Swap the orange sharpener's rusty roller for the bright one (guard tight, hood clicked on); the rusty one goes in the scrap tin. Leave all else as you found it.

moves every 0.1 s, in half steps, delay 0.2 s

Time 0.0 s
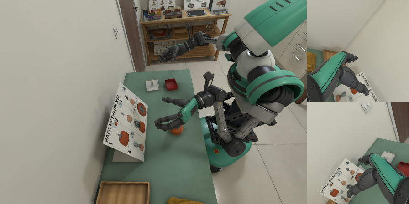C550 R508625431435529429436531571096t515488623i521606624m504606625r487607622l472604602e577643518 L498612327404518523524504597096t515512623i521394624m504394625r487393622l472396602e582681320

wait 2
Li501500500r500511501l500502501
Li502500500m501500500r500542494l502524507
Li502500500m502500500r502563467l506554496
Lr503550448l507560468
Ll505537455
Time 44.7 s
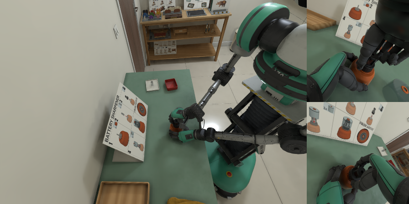C550 R518698364499600500422500562041t515516624i524571626m507572626r490540566l478539559e592652415 L518711361462557572588500547080t516502624i524409626m506407626r490457556l478459551e631652311

R500498500500388500500t501522495r500500497l501500497
R500498500500378500500t501525494i499489498m500487496r500500497l500500498e470452628
R502498499500376500500t501527492i499487497m500486495l500500498
R502498499498378501500t501528492r500500497l500500498e437420604
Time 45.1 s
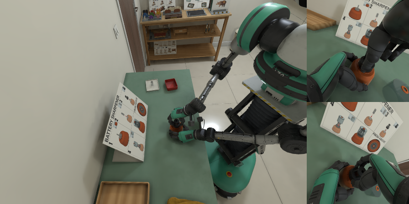C550 R519698364500600500401500517037t515519624i524571625m506571625r490540563l479540557e591649431 L518711361462557572588500547080t516502624i524409626m506407626r490457556l478459551e631652311

R502498499497388499500l501501498
R501498502497400499500t502527493r500501497l501501498
R501498502499408498500
R501498502499410498500r500501498l500500498e434438506
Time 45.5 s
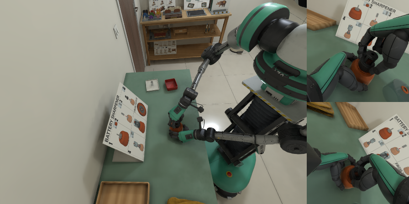C550 R519698363500600501424500435037t514520624i524571625m506572625r490540560l479540554e579634452 L518711361462557572588500547080t516502624i524409626m506407626r490457556l478459551e631652311

R501498502499412498500e436446490
R499498503499412498500
R498498501499404498500r499501499l500501499
R498496501498396497500
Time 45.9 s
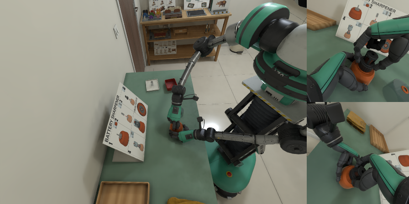C550 R520698364499600501480501402037t514520624i524571625m506572625r490541557l479541552e565622454 L518711361462557572588500547080t516502624i524409626m506407626r490457556l478459551e631652311

R498496501499388498500
R500496500499380498500r500501499e449498399
R500496500500378500500
R500496500500378500500
